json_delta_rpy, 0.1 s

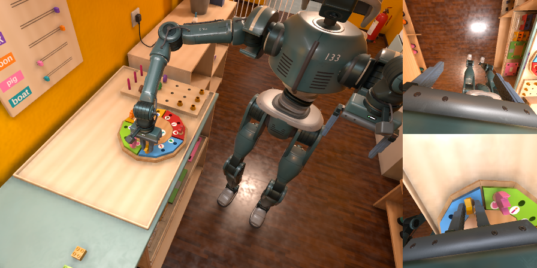R 481 -398 65, 0 -1 -100, 26 -97 1, 22. L 358 201 437, 0 0 -100, 0 -100 0, 110. Base. Camera 950 80 911, -59 -31 -75, -55 83 10

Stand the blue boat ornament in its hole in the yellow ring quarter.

{"right": {"position": {"x": -0.1, "y": 0.0, "z": 13.9}}}
